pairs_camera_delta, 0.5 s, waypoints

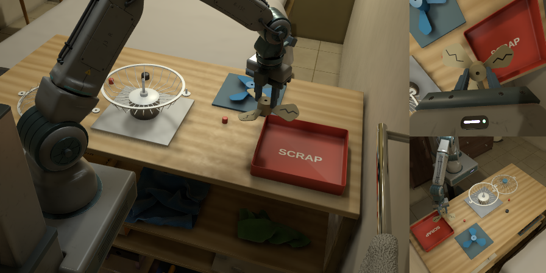R 167 -100 1167, 3 72 69, 77 42 -47, 38. Base. Camera 816, 4 -78 -63

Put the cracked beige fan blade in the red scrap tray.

position x=+107 y=+66 z=+0 rotation rx=+0.0 ry=+0.2 rz=-0.2 grip=-10 | base forward=+0 left=+0 turn_left=+0.0
